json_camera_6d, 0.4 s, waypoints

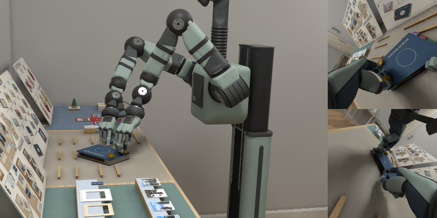R -205 139 1648, -6 100 1, -12 1 -99, 0, tips 28 66 79, 24 92 102, 5 34 54, -8 31 49. L -138 136 1518, -5 98 19, 43 -16 89, 14, tips 15 -27 104, 20 -53 105, 5 -55 105, -8 -35 48. Base. Camera 469, 3 -98 -19
{"right": {"position": [-0.205, 0.139, 1.648], "rotation": [0.991, 0.061, -0.123, -0.123, 0.006, -0.992], "gripper": 0.000, "thumb": [0.028, 0.066, 0.079], "index": [0.024, 0.092, 0.102], "middle": [0.005, 0.034, 0.054], "ring": [-0.008, 0.031, 0.049]}, "left": {"position": [-0.138, 0.136, 1.518], "rotation": [-0.901, -0.124, 0.416, 0.432, -0.156, 0.888], "gripper": 0.014, "thumb": [0.015, -0.027, 0.104], "index": [0.020, -0.053, 0.105], "middle": [0.005, -0.055, 0.105], "ring": [-0.008, -0.035, 0.048]}, "base": [0.000, 0.000, 0.000]}

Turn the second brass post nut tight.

{"right": {"position": [-0.205, 0.140, 1.648], "rotation": [0.989, 0.066, -0.133, -0.134, 0.006, -0.991], "gripper": 0.000, "thumb": [0.027, 0.067, 0.080], "index": [0.024, 0.092, 0.102], "middle": [0.004, 0.033, 0.055], "ring": [-0.008, 0.031, 0.049]}, "left": {"position": [-0.138, 0.136, 1.518], "rotation": [-0.846, -0.141, 0.514, 0.531, -0.143, 0.835], "gripper": 0.000, "thumb": [0.015, -0.047, 0.097], "index": [0.018, -0.043, 0.102], "middle": [0.005, -0.043, 0.101], "ring": [-0.008, -0.035, 0.048]}, "base": [0.000, 0.000, -0.001]}
